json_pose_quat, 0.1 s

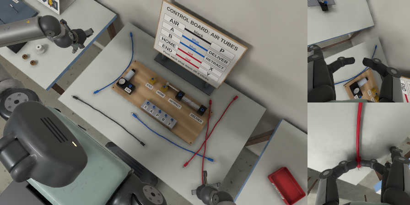R 242 -454 6, 6 -7 -100, 67 -73 10, 6, tips 0 -12 129, 23 81 144, 0 11 131, -23 77 145. L 477 466 243, 50 28 -82, 83 -44 36, 17, tips 0 18 129, 23 -95 135, 0 -16 131, -23 -95 135. Base. Camera 176 -206 1182, 23 19 -95, 60 -80 -1
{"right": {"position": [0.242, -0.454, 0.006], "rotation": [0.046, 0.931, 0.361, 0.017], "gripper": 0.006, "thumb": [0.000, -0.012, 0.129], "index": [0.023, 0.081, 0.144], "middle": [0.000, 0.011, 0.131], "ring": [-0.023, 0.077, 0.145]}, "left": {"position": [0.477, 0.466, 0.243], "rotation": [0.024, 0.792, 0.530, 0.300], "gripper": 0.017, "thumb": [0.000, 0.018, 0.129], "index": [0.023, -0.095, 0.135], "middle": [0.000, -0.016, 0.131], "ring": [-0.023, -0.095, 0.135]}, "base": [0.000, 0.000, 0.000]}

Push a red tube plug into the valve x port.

{"right": {"position": [0.243, -0.455, 0.006], "gripper": 0.000, "thumb": [0.000, -0.010, 0.127], "index": [0.023, 0.078, 0.145], "middle": [0.000, 0.004, 0.128], "ring": [-0.023, 0.077, 0.146]}, "left": {"position": [0.476, 0.466, 0.243], "thumb": [0.000, 0.018, 0.128], "index": [0.023, -0.099, 0.132], "ring": [-0.023, -0.099, 0.132]}}
